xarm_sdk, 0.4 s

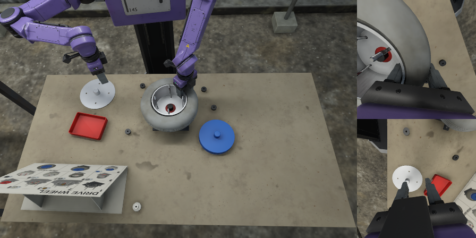R 378 -219 197, 0 0 -100, 96 28 0, 46. L 438 126 105, 0 0 -100, -61 79 0, 56. Base. Camera 968 67 957, -42 1 -91, 11 99 -3
right.set_servo_cartesian([377.7, -219.4, 196.8, -180.0, 0.1, 106.5])
right.set_gripper_position(418)
left.set_servo_cartesian([438.1, 126.4, 105.5, 179.8, 0.1, -142.1])
left.set_gripper_position(508)
base.move(0.0, 0.0, 0.0)

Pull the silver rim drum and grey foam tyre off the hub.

right.set_servo_cartesian([377.9, -219.4, 196.5, -179.8, 0.1, 49.8])
left.set_servo_cartesian([438.6, 126.0, 143.1, 182.3, 0.0, -142.1])
left.set_gripper_position(148)
base.move(0.1, 0.0, 0.0)
